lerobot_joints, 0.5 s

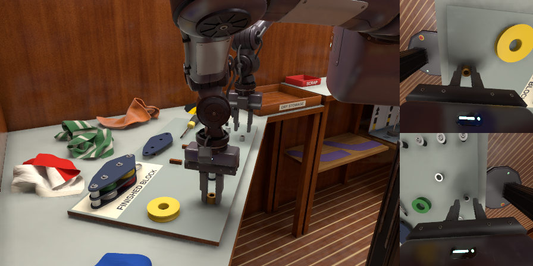R joints 103 50 -124 126 -65 -7 71, 355 -197 64, 0 0 -100, -100 -1 0, 31. L joints 97 44 -123 120 -63 -9 73, 363 176 32, 0 0 -100, 100 0 0, 21. Torso joints 732. Base. Camera 223 736 416, 27 -89 -37, -96 -29 0
{"right_j1.pos": 103.2, "right_j2.pos": 49.8, "right_j3.pos": -124.2, "right_j4.pos": 125.8, "right_j5.pos": -65.4, "right_j6.pos": -6.9, "right_j7.pos": 71.5, "right_grip.pos": 29, "left_j1.pos": 96.8, "left_j2.pos": 44.0, "left_j3.pos": -123.1, "left_j4.pos": 120.2, "left_j5.pos": -62.9, "left_j6.pos": -9.5, "left_j7.pos": 72.7, "left_grip.pos": 19, "t1.pos": 731.5, "forward.pos": 0.0, "left.pos": 0.0, "turn_left.pos": 0.0}

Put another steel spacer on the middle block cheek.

{"right_j1.pos": 96.3, "right_j2.pos": 49.5, "right_j3.pos": -122.5, "right_j4.pos": 122.5, "right_j5.pos": -64.0, "right_j6.pos": -11.2, "right_j7.pos": 68.9, "right_grip.pos": 29, "left_j1.pos": 97.1, "left_j2.pos": 44.1, "left_j3.pos": -123.0, "left_j4.pos": 120.4, "left_j5.pos": -63.2, "left_j6.pos": -9.3, "left_j7.pos": 72.8, "left_grip.pos": 9, "t1.pos": 729.8, "forward.pos": 0.0, "left.pos": 0.0, "turn_left.pos": 0.0}
